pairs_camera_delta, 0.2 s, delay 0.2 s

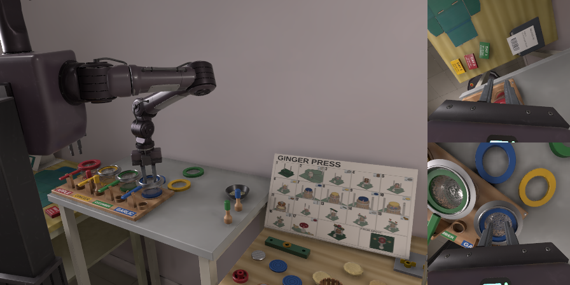R -247 144 1314, 7 94 33, 99 -11 11, 25. L -637 44 1572, 7 94 33, 88 -21 42, 24. Base. Camera 636, -7 -94 -33

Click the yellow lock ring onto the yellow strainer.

R: position x=+28 y=-53 z=+10 rotation rx=+0.1 ry=+0.0 rz=+0.0 grip=+40 | L: position x=+0 y=+0 z=+0 rotation rx=+0.0 ry=+0.0 rz=-0.1 | base forward=+0 left=+0 turn_left=+0.0
